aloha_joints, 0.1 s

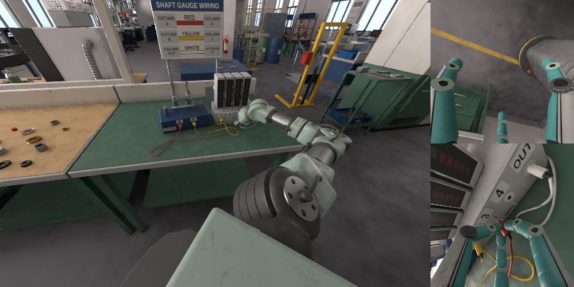R joints 119 116 -115 98 64 -59 -124, 313 -791 50, 54 -55 -64, -45 45 -77, 9, tips 0 -9 144, 13 5 146, -14 6 146. L joints 125 65 -103 112 -115 127 -88, 398 354 199, 0 0 -100, 0 -100 0, 142, tips 0 82 147, 71 -41 147, -71 -41 147. Torso joints 295. Base. Head -60 40. Camera 65 -74 490, 38 -66 -64, -87 -50 0
[2.184, 1.129, -1.805, 1.953, -1.998, 2.219, -1.529, 1.00, 0.000, 0.082, 0.147, 0.071, -0.041, 0.147, -0.071, -0.041, 0.147, 2.078, 2.032, -2.005, 1.712, 1.119, -1.038, -2.173, 0.07, 0.000, -0.009, 0.144, 0.013, 0.005, 0.146, -0.014, 0.006, 0.146, 0.295, 0.000, 0.000, 0.000, -1.046, 0.698]

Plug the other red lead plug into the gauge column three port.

[2.184, 1.129, -1.805, 1.953, -1.998, 2.219, -1.528, 1.00, 0.000, 0.082, 0.147, 0.071, -0.041, 0.147, -0.071, -0.041, 0.147, 2.080, 2.030, -2.008, 1.709, 1.116, -1.035, -2.172, 0.00, 0.000, -0.008, 0.144, 0.011, 0.004, 0.145, -0.012, 0.005, 0.145, 0.295, 0.000, 0.000, 0.000, -1.045, 0.698]
